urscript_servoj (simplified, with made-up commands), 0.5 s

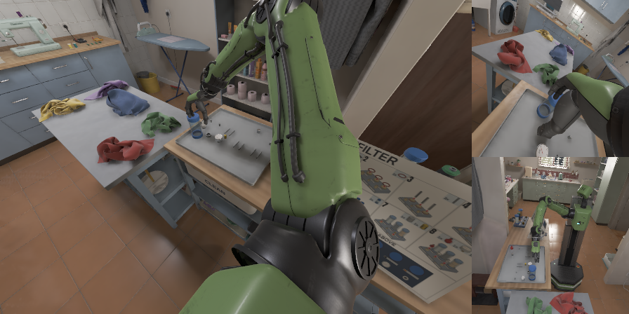R joints -45 140 84 15 138, 611 -389 163, 2 6 -100, 100 9 2, 71, tips 15 4 124, 24 90 125, 6 89 125, -10 40 66. Torso joints 630. Base. Head -49 48. Camera 102 -59 563, 44 -50 -75, -75 -66 0
servoj([-0.7770, 2.4446, 1.4672, 0.2691, 2.4138])
rq_move(67)
set_thumb([0.015, 0.004, 0.124])
set_index([0.024, 0.090, 0.125])
set_middle([0.006, 0.089, 0.125])
set_ring([-0.010, 0.040, 0.066])
set_torso([0.630])
set_base([0.000, 0.000, 0.0000])
set_head([-0.8503, 0.8446])

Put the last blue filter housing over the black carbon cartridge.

servoj([-0.7771, 2.4390, 1.4639, 0.2718, 2.4090])
rq_move(66)
set_middle([0.006, 0.090, 0.125])
set_ring([-0.010, 0.040, 0.065])
set_base([0.000, 0.000, 0.0975])
set_head([-0.8491, 0.8446])
